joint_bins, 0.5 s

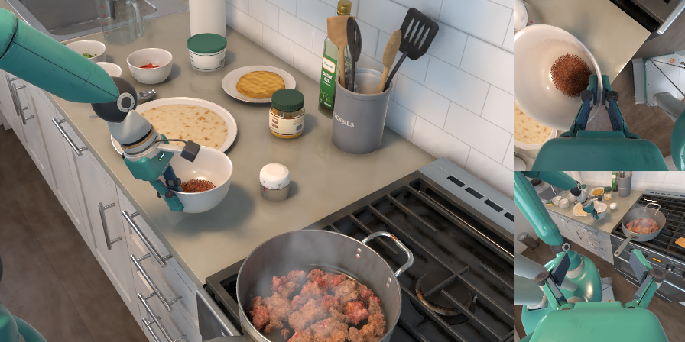R joints -8 -17 115 48 76 101, 293 -64 389, 5 92 -39, 98 -12 -16, 96. L joints 52 -9 129 3 28 107, 291 476 90, 34 8 -94, -22 -96 -16, 5. Torso joints 560. Camera 558 -259 773, -13 77 -62, 99 17 1

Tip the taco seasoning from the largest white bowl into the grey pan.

128 128 128 128 128 128 255 94 107 101 112 184 173 0 128
